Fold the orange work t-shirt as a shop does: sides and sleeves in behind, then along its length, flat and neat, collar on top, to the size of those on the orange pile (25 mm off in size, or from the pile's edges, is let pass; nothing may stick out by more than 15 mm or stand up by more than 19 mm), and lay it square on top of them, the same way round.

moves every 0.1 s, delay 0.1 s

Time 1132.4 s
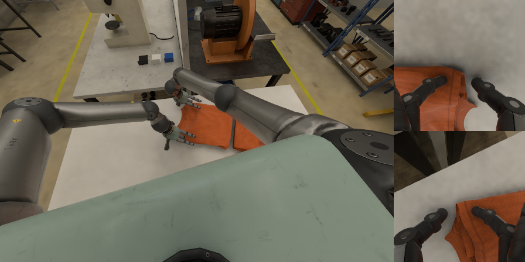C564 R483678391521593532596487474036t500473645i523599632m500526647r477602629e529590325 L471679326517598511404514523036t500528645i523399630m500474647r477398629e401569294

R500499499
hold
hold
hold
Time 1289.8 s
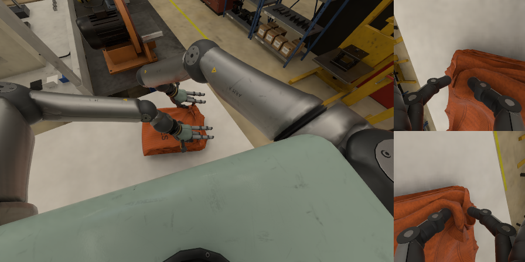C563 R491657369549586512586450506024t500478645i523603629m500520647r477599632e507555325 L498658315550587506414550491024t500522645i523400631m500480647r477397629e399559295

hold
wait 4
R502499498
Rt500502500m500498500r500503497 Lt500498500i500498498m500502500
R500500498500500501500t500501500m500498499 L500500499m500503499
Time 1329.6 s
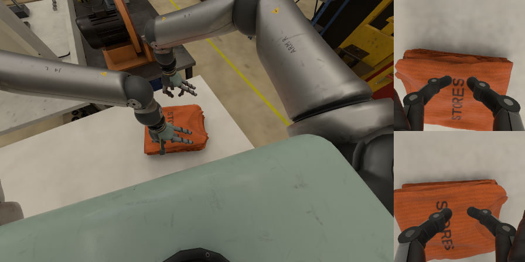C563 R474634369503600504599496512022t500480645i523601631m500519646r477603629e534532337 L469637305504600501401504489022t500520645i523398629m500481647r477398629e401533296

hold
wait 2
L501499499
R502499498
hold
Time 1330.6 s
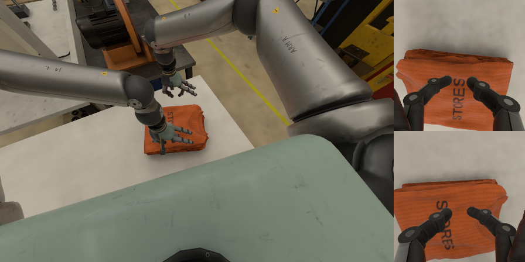C564 R474634369503600504599496512022t500480645i523601631m500519646r477603629e534531337 L469637305504600501401504489022t500520645i523398629m500481647r477398629e402533296

R495507499 L477501500
R493510499502500500500 L470502500
R493511499 L468504499
R495513499502500500500 L469506499
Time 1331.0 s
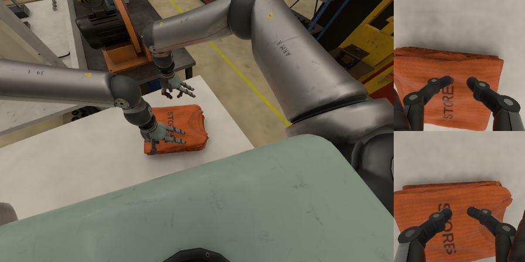C563 R472639369503600506599496512022t500480645i523601631m500519646r477603629e531534336 L457638305504600501401504489022t500520645i523398629m500481647r477398629e391534289

R495513499503500501500 L472508500e479502483
R496513499 L476510501
R498514499502500501500 L479512500
R499515499502500500500 L484513499
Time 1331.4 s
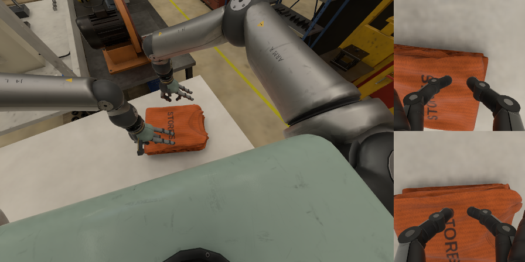C563 R470645370502600509599497511022t500480645i523601631m500519646r477603629e529539336 L446643305504600500401504489022t500520645i523398629m500481647r477398629e383536283

R499514499502500500500 L489514500
R501514499 L494514500
R502513499 L499515499
R502511499 L502516499
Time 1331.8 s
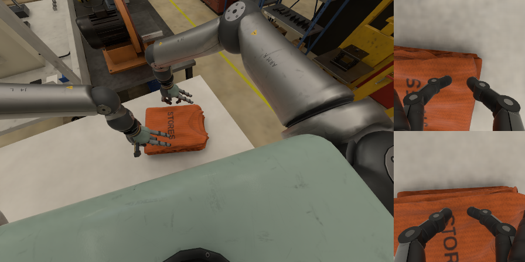C563 R470651370503599511599496511022t500480645i523601631m500519646r477603629e528542336 L443649305504600500401504489022t500520645i523398629m500481647r477398629e381539281

R501511499 L502518500
R501519499 L501524499e505515506
R501527499 L500527499
R501522499 L501520499
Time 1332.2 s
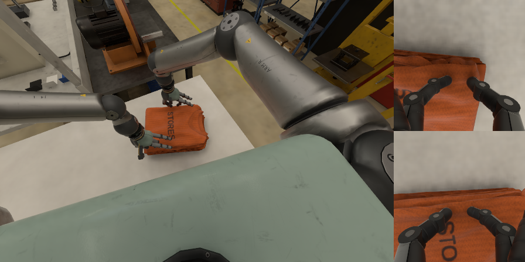C563 R469658370503599510599496511022t500480645i523601631m500519646r477603629e526546336 L443658306504600500401504489022t500520645i523398629m500481647r477398629e382545283

R501511499 L501510499
Rt500499500 L501503499
R502498498 L501498499
R501481499 L501482499t500501500
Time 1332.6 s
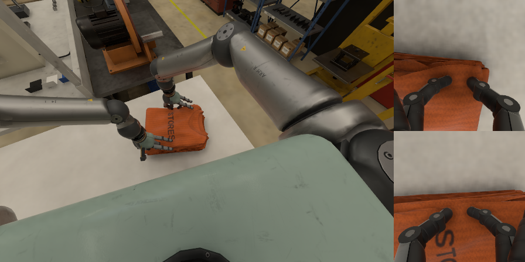C563 R469663370502599511599496511021t500480645i523601631m500519646r477603629e525550335 L443662306504600501401504489021t500520645i523398629m500481647r477398629e383549284

R501465498 L503467499
R502467494 L515470500
R504481488 L529482501e520490518
R505492486 L537492503e529497525
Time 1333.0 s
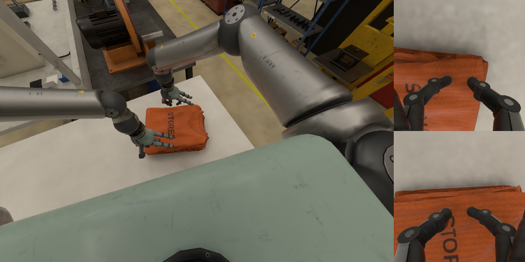C563 R470652368502599511599496511022t500479645i523601631m500519646r477603629e528543336 L447652306504600501401504489022t500521645i523398629m500481647r477398629e383543284

R506498485 L541497504e533503526
R505499485 L542500504e534503525
R504501484 L539501502
R503506486 L532506501
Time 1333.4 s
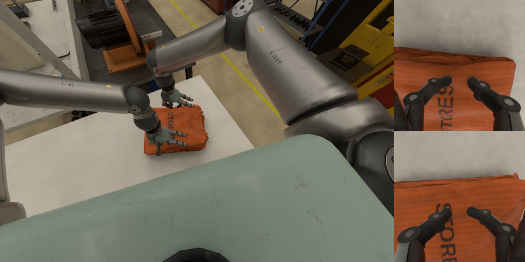C564 R471651361502599511599496511022t500479645i523601631m500519646r477603629e531541337 L466651308503600500401503489022t500521645i523398629m500481647r477398629e400543297

R503514489 L522513501
R502524494 L512523501
R500530498 L504529500
R499521499 L500521499
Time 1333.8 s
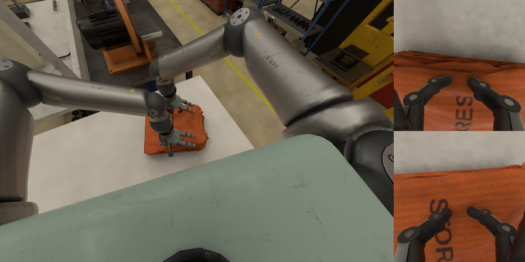C563 R472659358503599510599496511022t500479645i523601631m500519646r477603629e531545337 L471659308503600500401503489022t500521645i523398629m500481647r477398629e406549300

R500509499 L500509499
L500502499
R501497499 L500498498
R501481499t500502500i500501499m500497499r500499501 L500482499
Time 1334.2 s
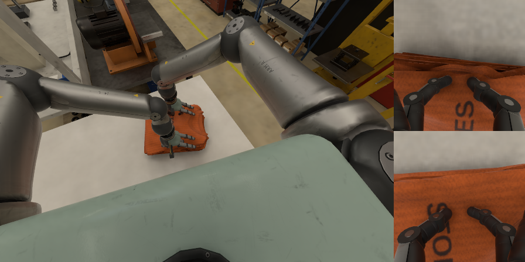C563 R472663358502599511599496511022t500480644i523601631m500519646r477603629e530549337 L472663309503600501401503489022t500521645i523398629m500481647r477398629e407553300

R502466500t500505499i500499501m500492498r500496503 L501468499e497477500
R509469501t500508498i500495504m500487496r500494505 L508471500
R519481501t500498500i500502498m500502501r500501499 L518481501
R533493504500500500500t500496501r500503498 L531492504
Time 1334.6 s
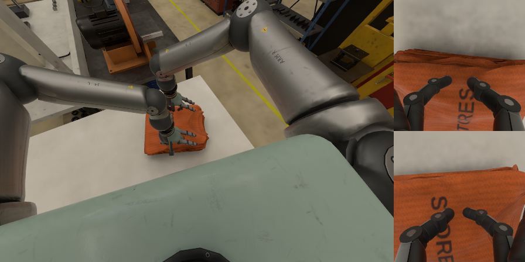C563 R476652359502599511599496511009t500484644i523598633m500511644r477599632e536541339 L475652309504600501401504489022t500521645i523398629m500481647r477398629e409545301

R541498507e534492506 L539498507
R533506506e525499504 L531506505
R519514503e510507502 L519513502
R506524500 L506523500
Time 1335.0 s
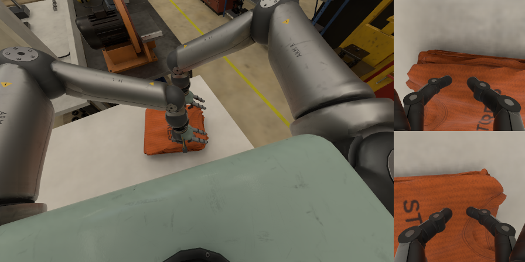C564 R487653361502599511599497511021t500480645i523602629m500518646r477603629e545539340 L486653311503600500401503489022t500521645i523398629m500481647r477398629e418547304

R499529499 L499529499
R499521498 L498521498
R500509499 L500509499
hold
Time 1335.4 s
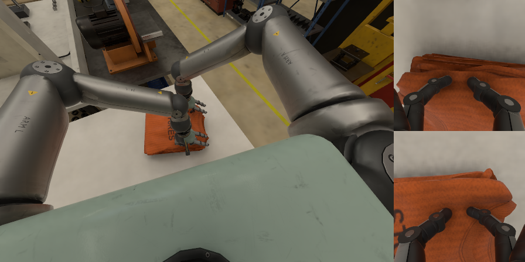C564 R489663361502599511599496511021t500480645i523602629m500519646r477603629e545545340 L488663311503600500401503489022t500521645i523398629m500481647r477398629e423554305

R501497498 L500497498
R500482498 L500482499e496487500
R500467500m500501501 L500468500e498476501
R504468504 L507470501
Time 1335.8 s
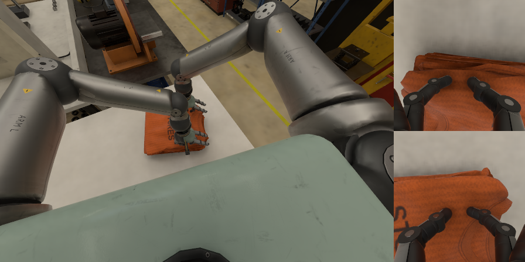C564 R489658361502599511599497511021t500480645i523602629m500519646r477603629e546544340 L488658311503600501401503489022t500521645i523398629m500481647r477398629e422552305

R511482507 L516482502
R518492515 L528492507
R522498521 L537499509
R518506517 L531506507
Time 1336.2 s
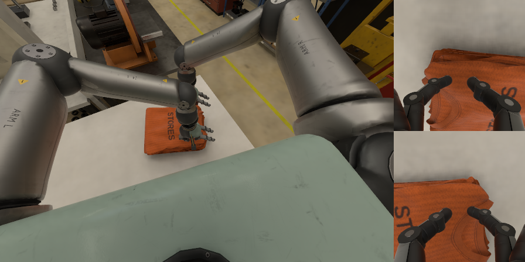C563 R496651368502599511599497511022t500480645i523602629m500520647r477603629e553537341 L499651314503600501401503489022t500521645i523398629m500481647r477398629e432547307

R511514509 L517513504
R503524502 L505524500
R499529500 L499530499
R498521498 L498521499
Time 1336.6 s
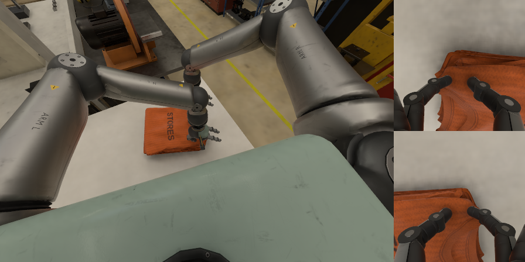C564 R498661370502599510599496511022t500480645i523602629m500520647r477603629e552544341 L503661315503600500401503489022t500521645i523398629m500481647r477398629e437554308

R499508498 L500508499
L501502498
R501499498 L500499498e499498500
R500487499 L499487499e499490501
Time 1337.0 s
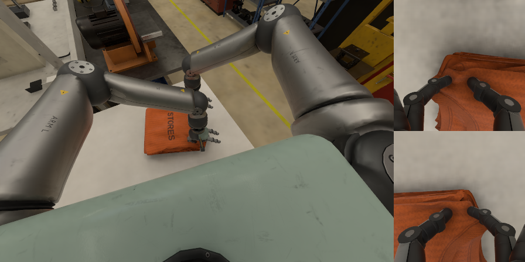C563 R498663370502599511599497511022t500480644i523602629m500520647r477603629e552545341 L503663316503600501401503489022t500521645i523398629m500481647r477398629e437556308

R500473499 L499473500e495482501
R503462499 L495465502e489478500
R507461499 L492466503e488478500
R505475499 L494479503
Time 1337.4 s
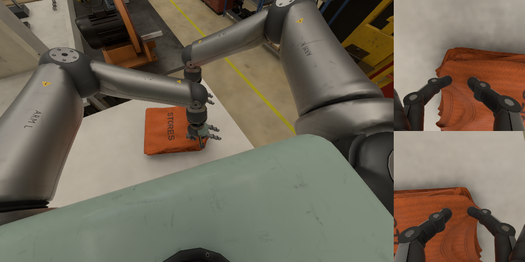C564 R500651370502599511599497511022t500480645i523602629m500520647r477603629e555539340 L502652316504600501401504489022t500521645i523398629m500481647r477398629e435549307

hold
hold
hold
hold
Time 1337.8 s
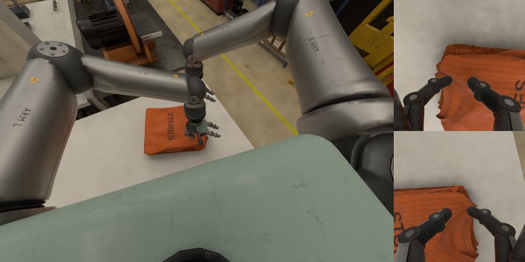C564 R500648371502599511599497511022t500480645i523602629m500520647r477603629e557535340 L501649317503600501401504489022t500521645i523398629m500481647r477398629e433546307

R500498498
R499497498 L499499497
R498497498
hold
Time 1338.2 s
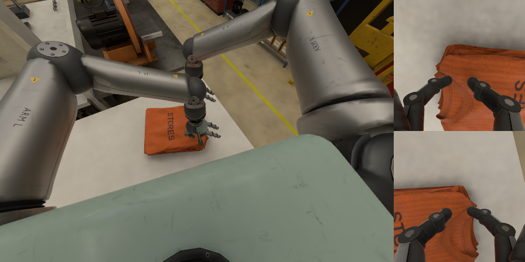C564 R500647370502599511599497511022t500480645i523602629m500520647r477603629e557535340 L501649317503600501401503489022t500521645i523398629m500481647r477398629e433546308

hold
hold
hold
R503495499 L492499505
R507492499 L484499511
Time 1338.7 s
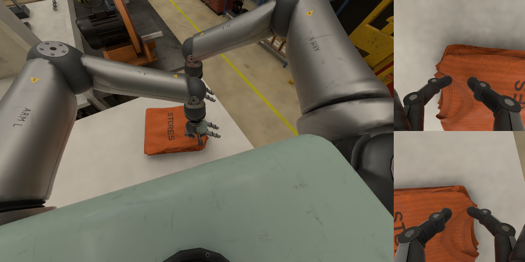C564 R500647370502599511599497511022t500480645i523602629m500520647r477603629e557535340 L501649317503600501401504489022t500521645i523398629m500481647r477398629e433546307

R508489499 L480499515
R509488499 L478499516
R511487499 L479499517
R512487499 L481499516
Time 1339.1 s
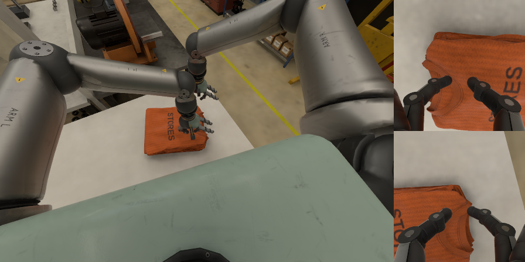C564 R505642370502599511599497511022t500480645i523602629m500520647r477603629e563531339 L491649325504600500401504489022t500521645i523398629m500481647r477398629e426545306

R512486499 L483499513
R512486498 L486499510
R513486498499500500500 L489499507
R513486498497500501500 L493500505
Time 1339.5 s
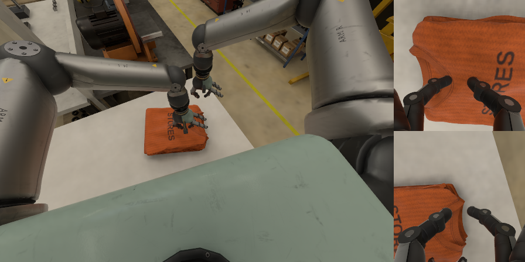C564 R510637370502599511599497511022t500480645i523602629m500520647r477603629e567528338 L486649330504600500401504489022t500521645i523398629m500481647r477398629e422545305

R513486498497500501500 L496503502
R512487498497500501500 L498508499
R511488497 L499512499
R510488497498500500500 L500516499e505509502
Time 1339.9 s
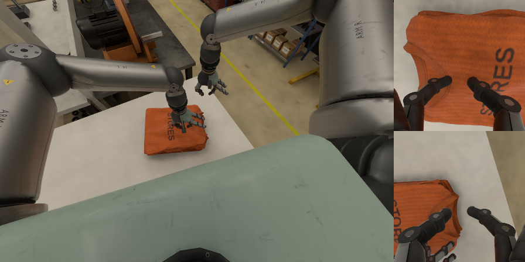C564 R516631370500600506599499511022t500480645i523602629m500520647r477603629e575525336 L484652331503600501401503489022t500521645i523398629m500481647r477398629e422547305

R509490497498500500500e506494496 L500523498e507512502
R508492497498500501500e505495497 L500526498
R504494498 L500519499
L499510499
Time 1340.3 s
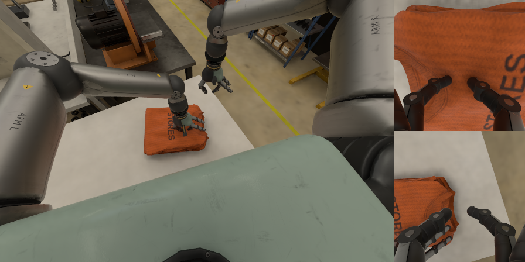C564 R519627369499600504599500511022t500480645i523602629m500520647r477603629e578522334 L484661331503600500401503489022t500521645i523398629m500481647r477398629e424550306

L499504499t500499500
R499499498 L499498498
L499482498
L498467499
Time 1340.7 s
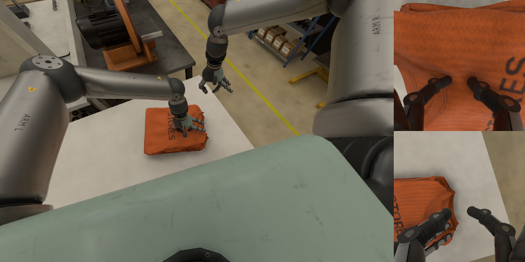C564 R519627369499600504599500511022t500480645i523602629m500520647r477603629e579522334 L484661331503600500401503489022t500521645i523398629m500481647r477398629e424552306

L492470499
L483483497
L469492497
L461498498
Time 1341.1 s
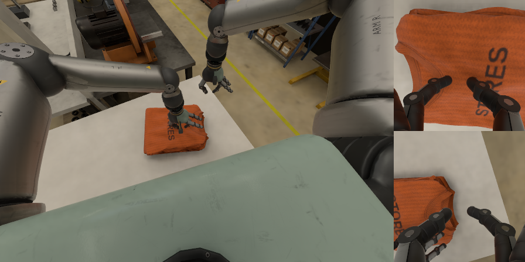C564 R519627369499600504599501511022t500480645i523602629m500520647r477603629e578522334 L479651331504600501401504489021t500520645i523398629m500481647r477398629e418545305

L469507498
L482514498
L494522498e501513501
L499528499e507515503
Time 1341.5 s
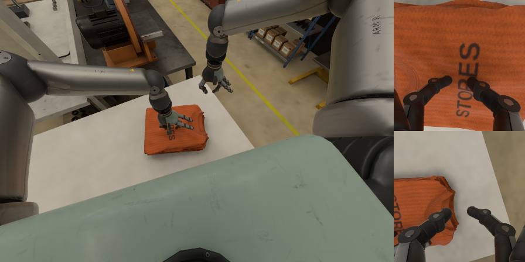C564 R519627369499600504599500511022t500480645i523602629m500520647r477603629e579522334 L469655331504600501401504489021t500520645i523398629m500481647r477398629e409546301

L500521499
L500508499
hold
L499498498t500501500
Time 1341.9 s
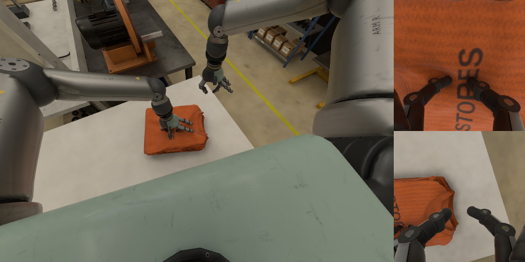C564 R519627369499600504599500511022t500480645i523602629m500520647r477603629e579522334 L468662331503600500401503489021t500520645i523398629m500481647r477398629e411550302

L499483499
L498468499
L492470498
L484483496
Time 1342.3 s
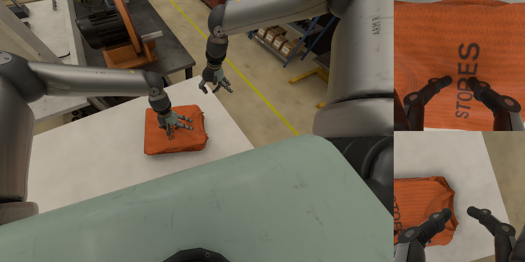C564 R519628369499600504599500511022t500480645i523602629m500520647r477603629e579522334 L468654331504600501401504489022t500521645i523398629m500481647r477398629e409546301

L472492496
L464498495
L470506496
L483514497e493505496
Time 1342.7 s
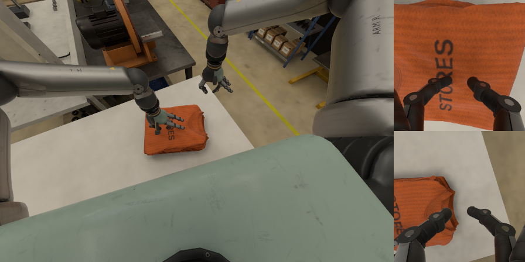C564 R519627369499600504599500511022t500480645i523602629m500520647r477603629e579522334 L455651329504600501401504489022t500521645i523398629m500481647r477398629e399542296

L493523498
L499528499
L501521498
L500509499
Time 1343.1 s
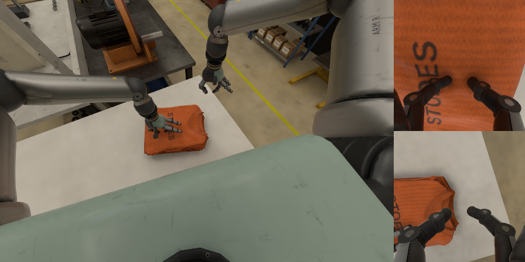C564 R519628369499600504599500511022t500480645i523602629m500520647r477603629e579522334 L453662329504600500401504489022t500521645i523398629m500481647r477398629e398549296

Lt500499500
L500497498
L500482498m500499500
L498468499
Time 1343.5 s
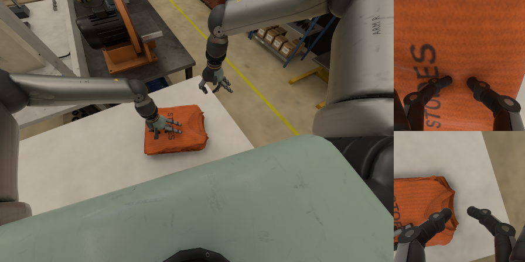C563 R519627369499600504599500511022t500480645i523602629m500520647r477603629e579522334 L453661329504600500401504489021t500520645i523398629m500482647r477398629e399549296

L492470499
L484482497
L472493495e483491487
L464499494
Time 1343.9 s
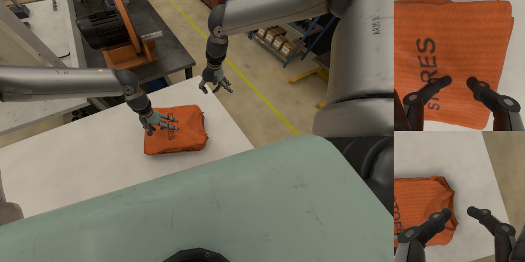C564 R519627369499600504599500511022t500480645i523602629m500520647r477603629e579522334 L448651329504600501401504489022t500520645i523398629m500481647r477398629e394542293

L471506495
L483513497
L493523498
L499529500
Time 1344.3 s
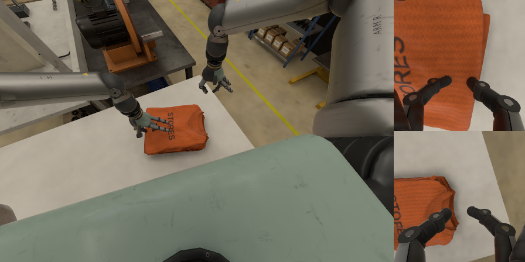C563 R519627369499600504599500511022t500480645i523602629m500520647r477603629e579522334 L438656327504600500401504489022t500520645i523398629m500481647r477398629e387543288

L501521499
L501509499
hold
L500497498t500501500
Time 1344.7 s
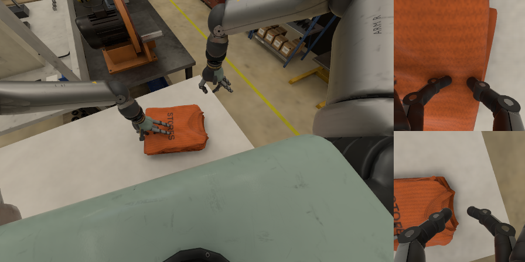C564 R519627369499600504599500511022t500480645i523602629m500520647r477603629e579522334 L437663327504600500401504489022t500520645i523398629m500481647r477398629e388547288

L500483498
L500472499e498480498
L500478500e500486499
Le502495501
